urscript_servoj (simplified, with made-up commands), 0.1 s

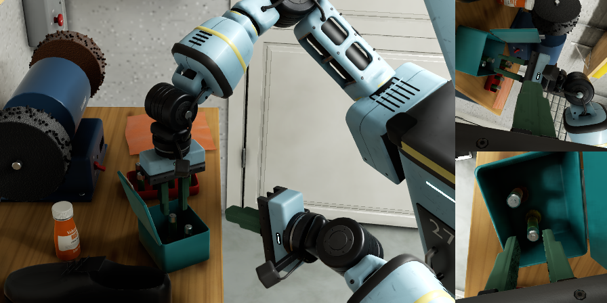R joints -6 145 9 101 -43 57 -75, 487 -382 85, 0 0 -100, 100 3 0, 27. L joints 112 19 -83 110 -136 28 -42, 475 -163 201, 33 -92 -21, 7 -20 98, 0. Torso joints 428. Camera 854 516 758, -41 -76 -50, -89 46 2
right: servoj([-0.0999, 2.5319, 0.1637, 1.7598, -0.7487, 0.9991, -1.3073])
right: rq_move(192)
left: servoj([1.9552, 0.3358, -1.4412, 1.9223, -2.3749, 0.4871, -0.7410])
left: rq_move(255)
set_torso([0.428])

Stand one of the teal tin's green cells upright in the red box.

right: servoj([-0.1493, 2.4872, 0.2049, 1.7662, -0.8234, 0.9889, -1.2566])
left: rq_move(254)
